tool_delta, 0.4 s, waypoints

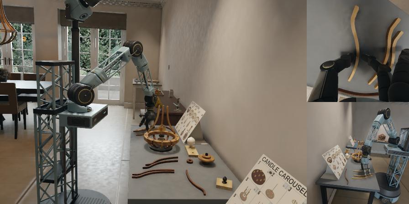R -1 642 1972, 0 100 0, -46 0 89, 15, tips 0 -20 176, 30 122 159, 0 18 178, -30 125 157. Base. Camera 674, 1 20 98, 100 -5 0

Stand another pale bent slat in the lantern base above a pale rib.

R500500507500500500499t500500500i500503497m500500500r500500500 B500500500
